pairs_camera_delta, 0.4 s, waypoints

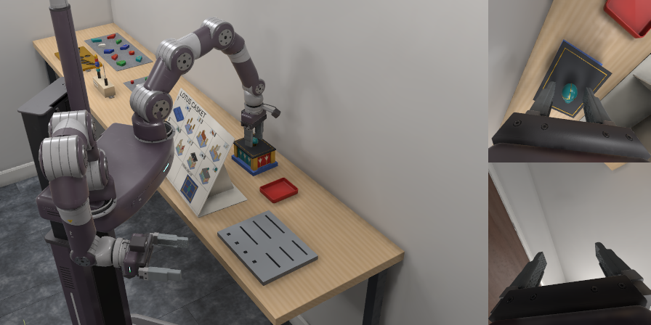R -152 227 1385, 100 9 -4, 9 -61 79, 94. L 36 -86 2174, 1 82 57, -59 46 -66, 54. Base. Camera 1238, -2 -83 -56

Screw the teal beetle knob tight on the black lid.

R: position x=+0 y=+0 z=+0 | L: position x=+0 y=+1 z=+0 rotation rx=-0.4 ry=-0.6 rz=-0.8 grip=-40 | base forward=+0 left=+0 turn_left=+0.0
